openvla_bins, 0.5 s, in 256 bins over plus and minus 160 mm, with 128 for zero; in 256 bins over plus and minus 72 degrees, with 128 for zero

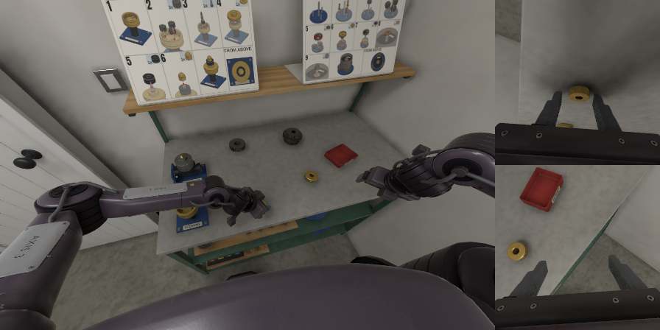R 418 70 535, 27 22 94, 84 42 -34, 92. L 65 153 669, 49 22 84, -59 -63 51, 46. Base. Head -12 51. Camera 1498, 0 -63 -78

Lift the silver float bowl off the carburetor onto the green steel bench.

128 128 128 128 128 128 213 126 128 127 106 104 147 107 128 128 128 128 128
